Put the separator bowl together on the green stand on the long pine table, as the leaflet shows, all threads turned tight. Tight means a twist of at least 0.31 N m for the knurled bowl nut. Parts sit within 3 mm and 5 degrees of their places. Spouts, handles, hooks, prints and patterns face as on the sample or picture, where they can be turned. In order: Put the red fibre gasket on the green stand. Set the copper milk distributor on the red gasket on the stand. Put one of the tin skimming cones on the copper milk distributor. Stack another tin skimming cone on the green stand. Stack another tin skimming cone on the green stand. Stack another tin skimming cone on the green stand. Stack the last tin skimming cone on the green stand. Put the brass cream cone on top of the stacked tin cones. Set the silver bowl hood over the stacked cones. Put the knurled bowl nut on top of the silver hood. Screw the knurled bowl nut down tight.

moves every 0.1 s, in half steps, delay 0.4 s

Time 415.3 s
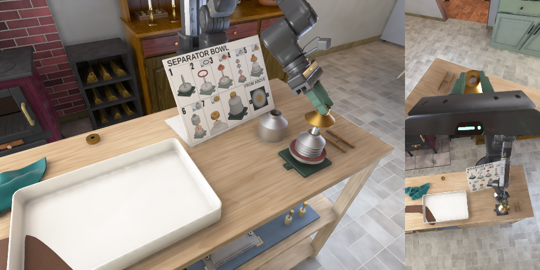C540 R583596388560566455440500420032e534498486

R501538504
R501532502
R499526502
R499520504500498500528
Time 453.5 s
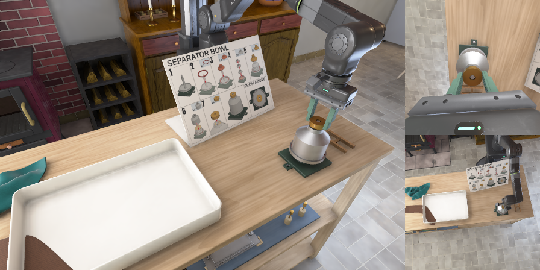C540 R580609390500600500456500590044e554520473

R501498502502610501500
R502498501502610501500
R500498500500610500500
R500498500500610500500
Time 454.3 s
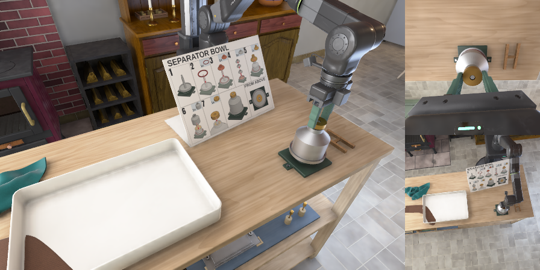C540 R580609390500600500594500535044e554520473

R500498500500610500500
R500498500500610500500
R500498500500610500500
R500498500500610500500
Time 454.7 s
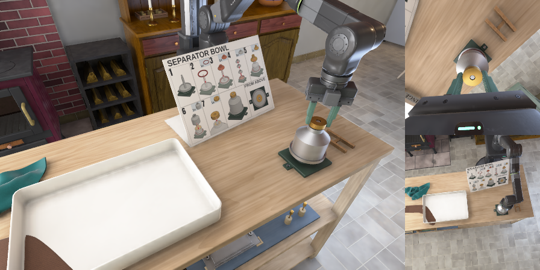C540 R581609390500600500589500455044e554520473

R498498501500608500500
R498498501500608500500
R498498501500610500500
R499498502500606500512
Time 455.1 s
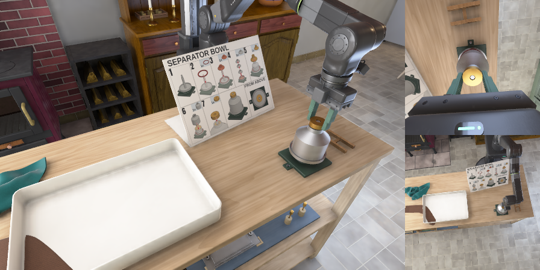C540 R581609390500600500527500404044e554520473

R499498502500586500500
R499498502500562500500
R499498502500532500500
R499498502500510500500
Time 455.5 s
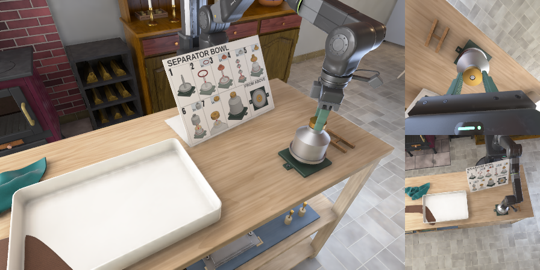C540 R581609389500600500448500415044e554520473

hold
hold
hold
hold
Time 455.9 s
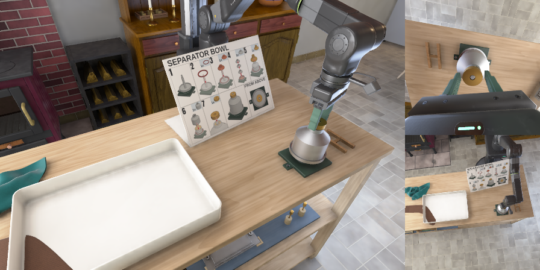C540 R581609389500600500426500433056e554520473

R497498503500478500500
R497498503500452500500
R499498502500424500500
R499500502500402500500
R499500502500392500500
R499498502500390500500
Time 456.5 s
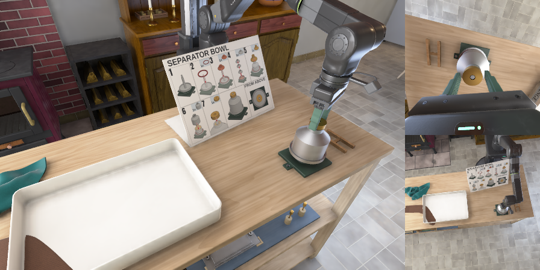C540 R580609390500600500438500421056e554520473

R499498502500392500500
R499498502500392500500
R499498502500390500500
R499498502501390498500
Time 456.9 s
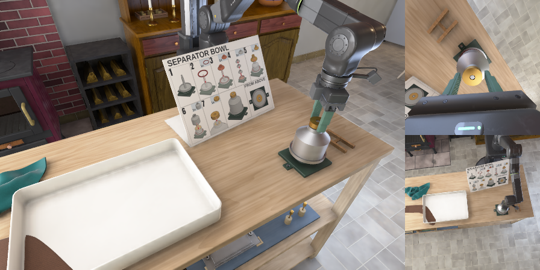C540 R581609390500600500512500401056e554520473

R499498502501392498500
R498498501500392500500
R499498502500390500500
R499498502500390500500
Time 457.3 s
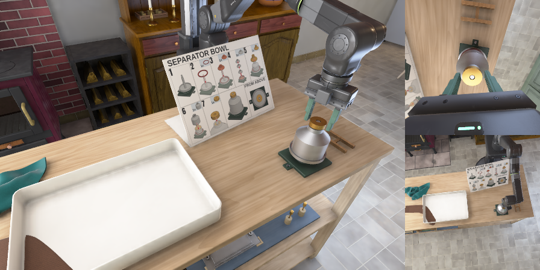C540 R581609390500600500581500442056e554520473

R499498502500390500500
R499498502500390500500
R499498502500392500500
R499500502500392500500
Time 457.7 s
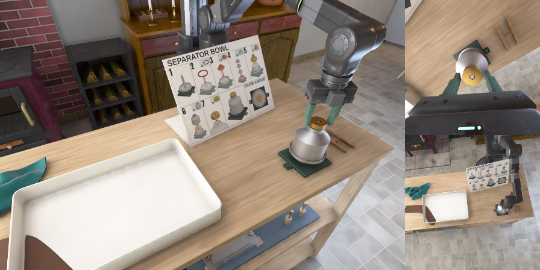C540 R581609389500600500598500521056e554521473

R499500502500390500500
R499498502501390498500
R499498504501392498500
R498498501498392499500
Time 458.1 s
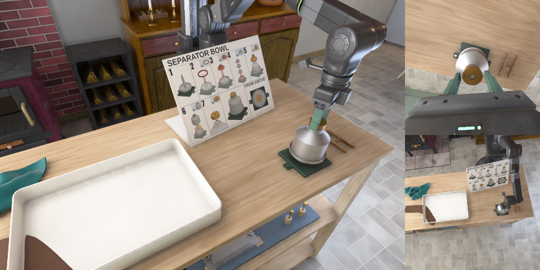C540 R581609389500600501551500586056e554521473

R499498502498390499500
R499498502500390500500
R499498502500392500500
R499498502500392500500
